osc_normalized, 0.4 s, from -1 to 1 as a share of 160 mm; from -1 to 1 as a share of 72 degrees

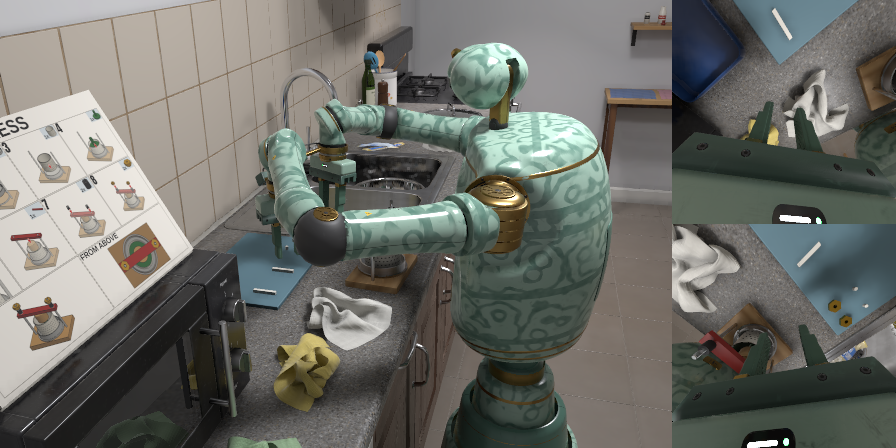R 443 -52 164, 4 8 -100, 84 -54 -1, 41. L 476 176 160, 1 0 -100, -80 -60 -1, 30. Base. Camera 59 1314 726, 24 -89 -39, -97 -25 -4

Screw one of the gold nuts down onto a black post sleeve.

[0.306, -0.292, -0.321, -0.047, 0.030, -0.015, 0.20, 0.000, 0.000, 0.000, 0.000, 0.000, 0.000, 0.46, 0.000, 0.000, 0.000]
